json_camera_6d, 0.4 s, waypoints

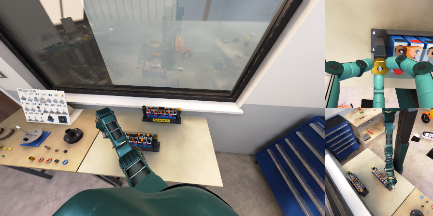R -348 171 733, 0 70 72, 85 38 -37, 21, tips 0 -18 149, 18 11 151, -15 9 149. Base. Head 34 46. Camera 1651, 0 -70 -72
{"arm": {"position": [-0.348, 0.171, 0.733], "rotation": [0.529, -0.608, 0.592, 0.849, 0.377, -0.371], "gripper": 0.021, "thumb": [0.000, -0.018, 0.149], "index": [0.018, 0.011, 0.151], "middle": [-0.015, 0.009, 0.149]}, "base": [0.000, 0.000, 0.000], "head": [0.599, 0.801]}

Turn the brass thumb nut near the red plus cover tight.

{"arm": {"position": [-0.347, 0.169, 0.734], "rotation": [0.573, -0.587, 0.572, 0.820, 0.409, -0.401], "gripper": 0.007, "thumb": [-0.001, 0.002, 0.137], "index": [-0.009, -0.004, 0.133], "middle": [0.008, -0.009, 0.132]}, "base": [0.000, 0.000, -0.001], "head": [0.599, 0.801]}
